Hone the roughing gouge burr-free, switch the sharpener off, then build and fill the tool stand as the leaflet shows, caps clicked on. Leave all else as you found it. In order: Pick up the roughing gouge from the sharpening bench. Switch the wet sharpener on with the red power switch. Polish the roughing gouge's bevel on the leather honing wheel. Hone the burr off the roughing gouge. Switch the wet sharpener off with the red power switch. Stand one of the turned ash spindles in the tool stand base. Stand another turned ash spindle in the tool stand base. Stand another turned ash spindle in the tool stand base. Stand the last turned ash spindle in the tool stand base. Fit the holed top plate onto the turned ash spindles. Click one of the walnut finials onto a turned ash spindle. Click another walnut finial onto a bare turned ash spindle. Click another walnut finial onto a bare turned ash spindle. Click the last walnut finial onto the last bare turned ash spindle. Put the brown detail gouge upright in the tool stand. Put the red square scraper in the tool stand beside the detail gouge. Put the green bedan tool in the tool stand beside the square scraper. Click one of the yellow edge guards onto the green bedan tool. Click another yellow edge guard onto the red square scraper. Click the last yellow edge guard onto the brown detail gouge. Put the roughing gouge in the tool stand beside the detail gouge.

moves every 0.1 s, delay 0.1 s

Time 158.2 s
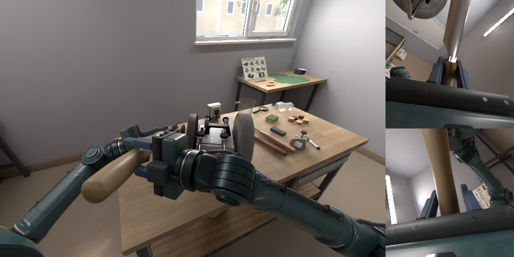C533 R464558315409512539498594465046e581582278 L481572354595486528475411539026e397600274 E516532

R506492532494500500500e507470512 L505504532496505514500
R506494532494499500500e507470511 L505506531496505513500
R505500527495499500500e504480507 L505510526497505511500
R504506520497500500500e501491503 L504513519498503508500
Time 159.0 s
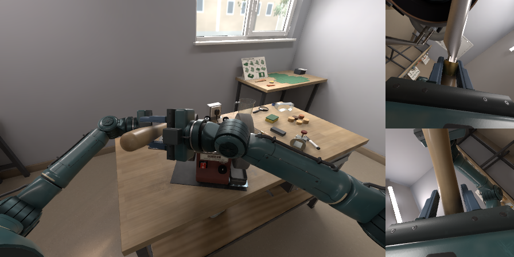C533 R467558331408516537498590456046e583570283 L483577371597510520500410544026e401589293 E516532

R500500500499500500460
R500500500499500500460
R500499500500500500463
hold
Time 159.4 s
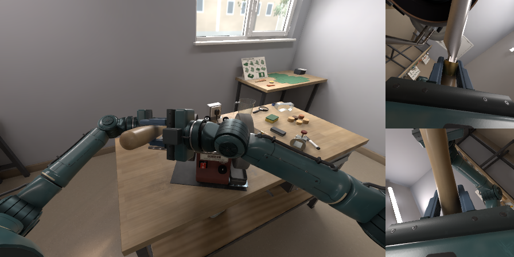C533 R467558331408517536498589455034e583570283 L483576371597510520500411545026e401589293 E516532

hold
hold
hold
hold
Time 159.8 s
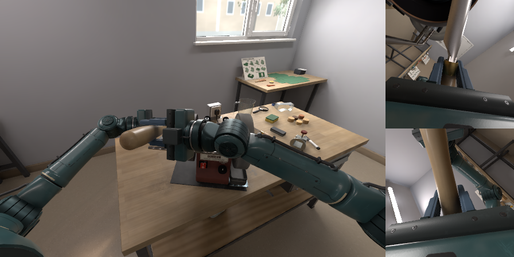C533 R467558331408517536498589455034e583570283 L483576371597510520500411545026e401589293 E516532

hold
hold
hold
hold
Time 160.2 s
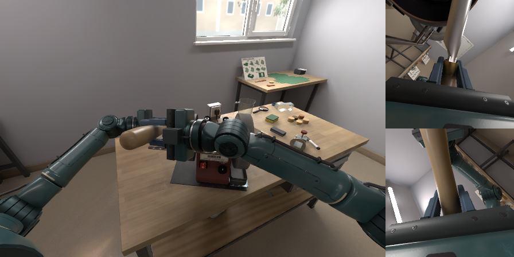C533 R467558331408517536498589455034e583570283 L483576371597510520500411545026e401589293 E516532

R500499500
hold
hold
hold
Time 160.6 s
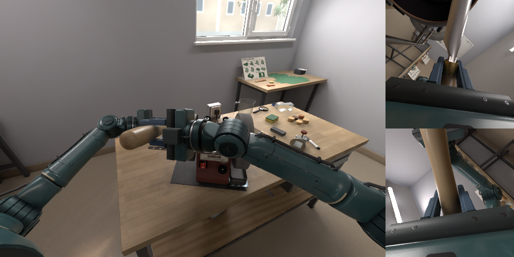C533 R467558331408517536498589455034e583569283 L483576371597510520500411545026e401589293 E516532

hold
hold
hold
hold
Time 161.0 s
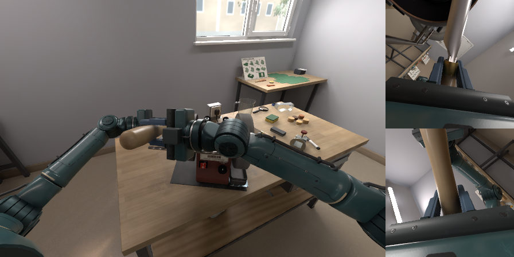C533 R467558331408517536498589454034e583569283 L483576371597510520500411545026e401589293 E516532

R500500499 L501504497
R500506494 L500510492
R499512489501501501500 L500516487
R499512490 L500519487
